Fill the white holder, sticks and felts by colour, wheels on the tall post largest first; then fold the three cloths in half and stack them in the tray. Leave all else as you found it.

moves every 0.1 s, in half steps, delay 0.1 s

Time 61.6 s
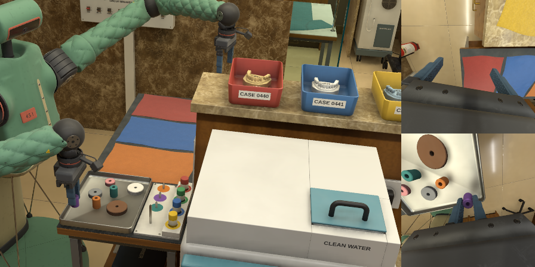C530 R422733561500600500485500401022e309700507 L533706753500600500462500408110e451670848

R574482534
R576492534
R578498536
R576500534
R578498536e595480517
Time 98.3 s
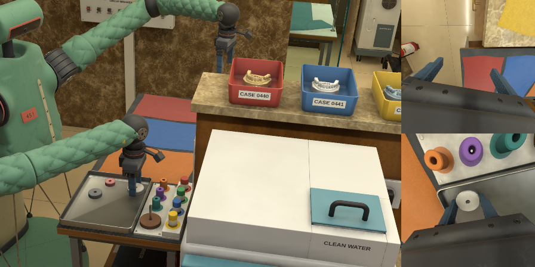C530 R461747595500600500485500401051e362693515 L533706754500600500462500408110e451670848

hold
R496492498
R496484498
R498472500
R500462498
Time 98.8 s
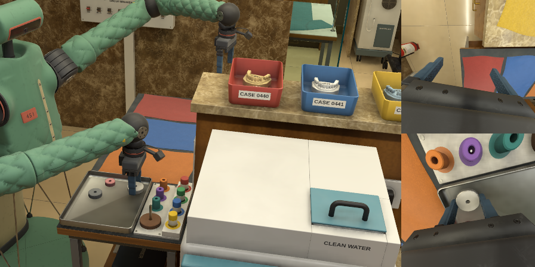C530 R461745595500600500485500401051e362693515 L533706754500600500462500408110e451670848

R500450492
R501444482e500480504
R506446466e494480502
R513448451
R519460439
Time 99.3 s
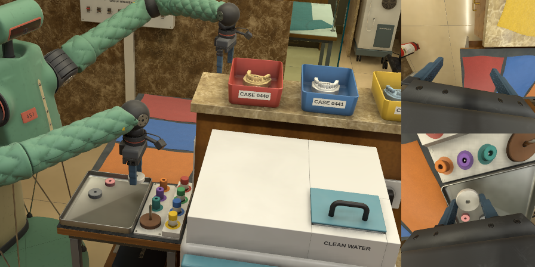C530 R462732590500600500485500401051e361688516 L533706754500600500462500408110e451670848

R524468429
R524476423
R527480419
R527484419e502502500
R526488421e502502500
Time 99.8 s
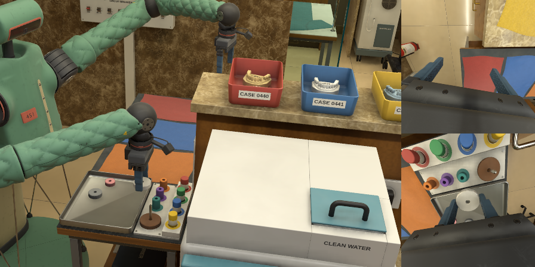C530 R469726571500600500485500401051e357688515 L533706754500600500462500408110e451670848

R524494429e504504500
R521502439
R517508455
R510512470
R505510486
